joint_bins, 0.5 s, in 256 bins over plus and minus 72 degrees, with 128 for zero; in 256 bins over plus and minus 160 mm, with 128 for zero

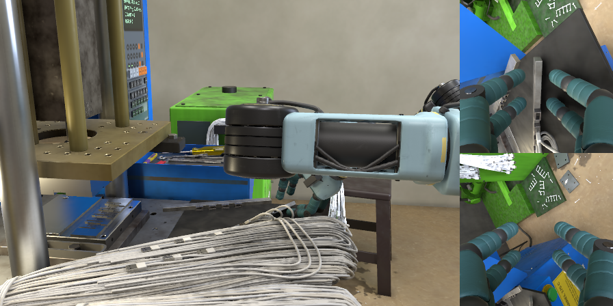R joints 118 56 -121 137 52 -62 -98, 477 -147 72, 66 12 -74, -73 -13 -67, 38, tips 19 -27 132, 19 27 131, -19 27 131, -19 -27 131. L joints 92 47 -104 131 37 -85 100, 489 145 31, 70 10 -70, -70 -10 -71, 25, tips 18 21 131, 19 -20 131, -19 -20 131, -19 20 130. Torso joints 478. Camera -119 763 376, 77 -58 -27, -60 -80 0

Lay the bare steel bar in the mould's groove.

128 128 128 128 128 128 128 87 128 128 128 128 128 128 128 128 128 128 128 128 137 132 141 108 174 141 82 62 128 128 128 128 128 128 128 128 128 128 128 128 128
